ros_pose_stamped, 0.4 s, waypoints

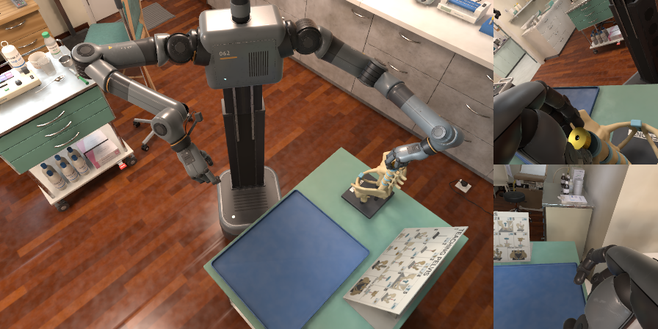R 484 -145 474, -12 45 -89, 99 15 -6, 28, tips 17 16 108, 27 77 109, 6 43 74, -13 40 67. L 424 539 298, -1 -4 -100, 13 99 -4, 26, tips 17 -26 124, 25 -69 125, 6 -67 125, -14 -43 56. Base. Camera 1100 -79 1389, -57 4 -82, 11 99 -3
right_pose: {position: {x: 0.4845, y: -0.1450, z: 0.4736}, orientation: {x: -0.638, y: -0.732, z: -0.131, w: 0.199}}
right_gripper: {position: 0.0277}
right_thumb: {thumb_x: 0.0175, thumb_y: 0.0158, thumb_z: 0.1075}
right_index: {index_x: 0.0267, index_y: 0.0767, index_z: 0.1092}
right_middle: {middle_x: 0.0056, middle_y: 0.0434, middle_z: 0.0744}
right_ring: {ring_x: -0.0131, ring_y: 0.0403, ring_z: 0.0666}
left_pose: {position: {x: 0.4242, y: 0.5393, z: 0.2983}, orientation: {x: -0.065, y: -0.998, z: 0.018, w: 0.003}}
left_gripper: {position: 0.0256}
left_thumb: {thumb_x: 0.0167, thumb_y: -0.0256, thumb_z: 0.1236}
left_index: {index_x: 0.0255, index_y: -0.0687, index_z: 0.1247}
left_middle: {middle_x: 0.0056, middle_y: -0.0668, middle_z: 0.1249}
left_ring: {ring_x: -0.0136, ring_y: -0.0430, ring_z: 0.0563}
base: {forward: 0.0000, left: 0.0000, turn_left: 0.000}

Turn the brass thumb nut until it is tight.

right_pose: {position: {x: 0.4840, y: -0.1452, z: 0.4742}, orientation: {x: -0.633, y: -0.737, z: -0.129, w: 0.199}}
right_gripper: {position: 0.0276}
right_thumb: {thumb_x: 0.0174, thumb_y: 0.0159, thumb_z: 0.1075}
right_index: {index_x: 0.0270, index_y: 0.0766, index_z: 0.1091}
right_middle: {middle_x: 0.0056, middle_y: 0.0435, middle_z: 0.0740}
right_ring: {ring_x: -0.0132, ring_y: 0.0403, ring_z: 0.0667}
left_pose: {position: {x: 0.4221, y: 0.5382, z: 0.2975}, orientation: {x: 0.349, y: -0.937, z: 0.013, w: -0.005}}
left_gripper: {position: 0.0348}
left_thumb: {thumb_x: 0.0167, thumb_y: -0.0213, thumb_z: 0.1236}
left_index: {index_x: 0.0264, index_y: -0.0728, index_z: 0.1247}
left_middle: {middle_x: 0.0056, middle_y: -0.0727, middle_z: 0.1249}
left_ring: {ring_x: -0.0135, ring_y: -0.0411, ring_z: 0.0634}
base: {forward: 0.0000, left: 0.0001, turn_left: 0.000}
